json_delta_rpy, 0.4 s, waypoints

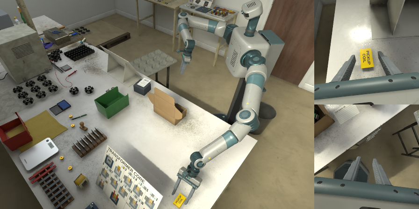R 468 -157 968, 17 -1 -98, -1 -100 1, 40. L 634 853 825, 37 41 -83, 74 -68 0, 75. Base. Camera 791 1282 2015, -5 -71 -71, -100 8 -1

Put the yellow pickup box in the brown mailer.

{"right": {"position": {"x": -0.3, "y": -0.1, "z": 0.0}}, "left": {"position": {"x": -0.2, "y": 0.5, "z": -25.0}, "rotation": {"roll": 0.2, "pitch": -0.1, "yaw": 0.0}}}
